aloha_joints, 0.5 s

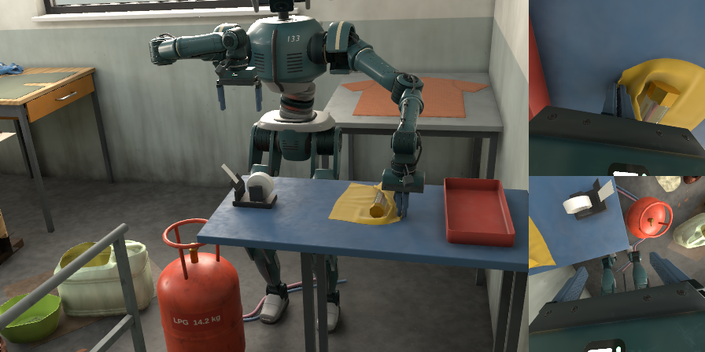R joints 100 20 -83 99 -79 99 -100, 415 -32 267, 0 0 -100, 0 -100 0, 110. L joints 63 50 -68 51 77 -79 -1, 536 481 13, 0 0 -100, 1 -100 0, 4. Torso joints 437. Base. Camera 1978 624 769, -86 -33 -40, -33 94 -7
[1.094, 0.875, -1.192, 0.885, 1.341, -1.381, -0.012, 0.03, 1.739, 0.357, -1.444, 1.721, -1.385, 1.728, -1.752, 1.00, 0.437, 0.000, 0.000, 0.000]

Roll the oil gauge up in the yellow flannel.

[1.098, 0.879, -1.199, 0.903, 1.324, -1.384, 0.006, 0.00, 1.740, 0.355, -1.444, 1.719, -1.385, 1.729, -1.753, 1.00, 0.437, 0.000, 0.000, 0.000]
